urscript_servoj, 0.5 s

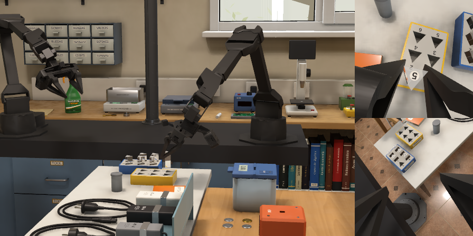R joints 44 -18 125 25 34 152, 300 -170 245, 30 61 -73, 85 -52 -9, 66. L joints 25 30 90 39 52 92, 476 164 89, -1 -54 -84, -100 1 0, 23. Camera 2155 444 506, -97 -14 -18, -14 99 -1
servoj([0.7720, -0.3124, 2.1877, 0.4304, 0.5881, 2.6501]) # right
rq_move(0) # right
servoj([0.4373, 0.5200, 1.5781, 0.6818, 0.9058, 1.6035]) # left
rq_move(165) # left

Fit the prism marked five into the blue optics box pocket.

servoj([0.4659, 0.4898, 1.5784, 0.6519, 0.9241, 1.6758]) # left
rq_move(183) # left
